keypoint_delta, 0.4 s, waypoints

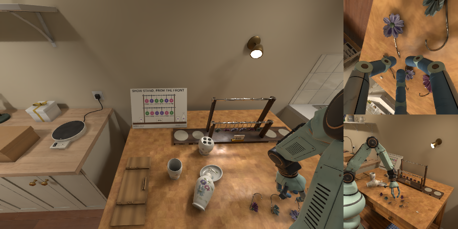R 546 628 226, 47 85 -25, -13 35 93, 20, tips 0 -18 147, 16 9 147, -15 9 147. Base. Camera 684, 0 61 79, 100 0 0

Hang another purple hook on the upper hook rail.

R520527493498505511501497491t500505500i495497500m504497500 B499500500
